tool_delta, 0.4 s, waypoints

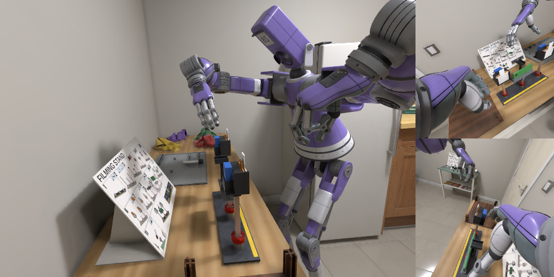R 20 133 726, 33 94 -2, -7 1 -100, 96, tips 15 -28 114, 21 119 116, 4 120 117, -12 119 113. L 203 123 443, 2 97 26, 100 0 -6, 13, tips 15 -33 124, 24 -60 126, 6 -61 125, -10 -40 66. Base. Camera 1283, -2 25 97, 100 6 0

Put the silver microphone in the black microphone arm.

R435370549493492541500t500504502i500499501m500498501r500500500 L500500500500500500499i500499500r500500500 B500500500
